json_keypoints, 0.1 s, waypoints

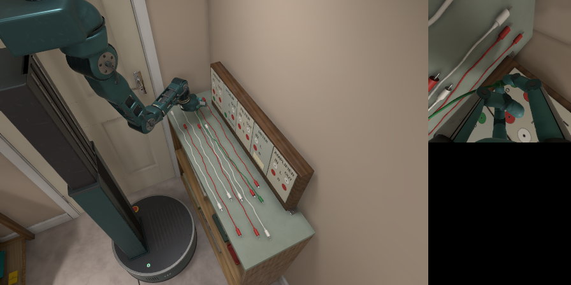R 481 264 928, 70 28 -65, 60 25 76, 21, tips 0 30 106, 13 8 152, -10 6 151. Base. Camera 151 -727 1864, 23 59 -77, 92 -39 -2
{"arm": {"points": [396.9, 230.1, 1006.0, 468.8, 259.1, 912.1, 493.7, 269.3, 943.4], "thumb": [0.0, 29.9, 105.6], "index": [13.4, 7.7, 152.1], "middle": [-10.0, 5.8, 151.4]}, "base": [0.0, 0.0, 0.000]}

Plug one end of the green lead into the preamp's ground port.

{"arm": {"points": [407.2, 273.2, 1012.7, 488.5, 280.5, 923.8, 506.4, 281.9, 944.5], "thumb": [0.0, 29.8, 106.6], "index": [-1.6, -0.5, 143.5], "middle": [4.2, -2.7, 143.1]}, "base": [-0.2, 0.0, 0.000]}
